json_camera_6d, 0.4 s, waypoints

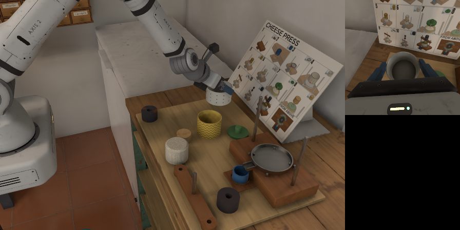R 165 -103 1107, 59 25 77, 62 46 -63, 89. Camera 694, -1 -81 -58
{"arm": {"position": [0.165, -0.103, 1.107], "rotation": [0.512, -0.851, -0.118, 0.625, 0.464, -0.628], "gripper": 0.089}}

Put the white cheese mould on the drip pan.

{"arm": {"position": [0.164, -0.035, 0.978], "rotation": [0.557, -0.815, -0.162, 0.535, 0.501, -0.681], "gripper": 0.080}}
